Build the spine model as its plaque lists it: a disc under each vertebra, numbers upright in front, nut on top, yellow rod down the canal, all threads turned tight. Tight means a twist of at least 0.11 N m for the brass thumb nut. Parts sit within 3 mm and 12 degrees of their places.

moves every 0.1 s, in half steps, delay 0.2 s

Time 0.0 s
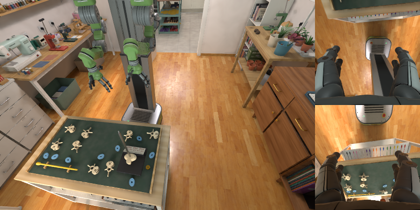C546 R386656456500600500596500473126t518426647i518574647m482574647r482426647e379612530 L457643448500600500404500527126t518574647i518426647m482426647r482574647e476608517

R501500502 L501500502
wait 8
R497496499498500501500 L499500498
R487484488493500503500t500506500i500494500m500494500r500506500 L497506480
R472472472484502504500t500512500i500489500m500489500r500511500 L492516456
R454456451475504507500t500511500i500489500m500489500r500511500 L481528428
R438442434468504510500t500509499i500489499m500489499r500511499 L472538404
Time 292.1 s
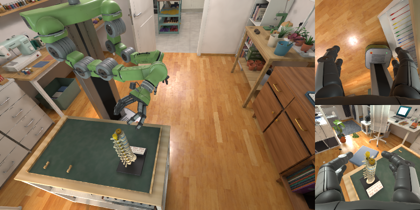C546 R459605347441543432424501565066t518459646i518541646m482565646r482435647e426592422 L493671468500600500436500423126t518574647i518426647m482426647r482574647e434625516

R496452500
R496476501
R496492501
hold
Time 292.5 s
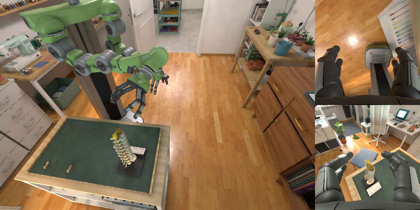C546 R459592347441544432424501566066t518459646i518541646m482565646r482435647e427584421 L493671468500600500436500423126t518574647i518426647m482426647r482574647e434625516

hold
hold
hold
hold
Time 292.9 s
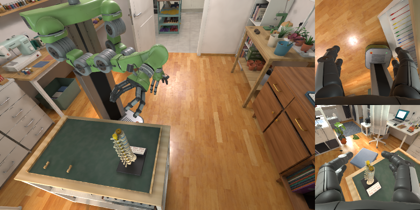C546 R459592347441543432424501566066t518459646i518541646m482565646r482435647e427584421 L493671468500600500436500423126t518574647i518426647m482426647r482574647e434625516

R496500501
hold
hold
hold
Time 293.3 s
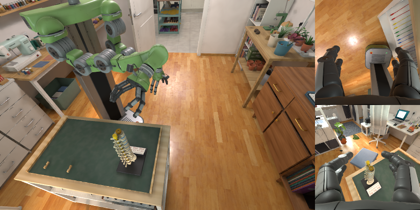C546 R459592347441543432424501566066t518459646i518541646m482565646r482435647e427584421 L493671468500600500436500423126t518574647i518426647m482426647r482574647e434625516

done
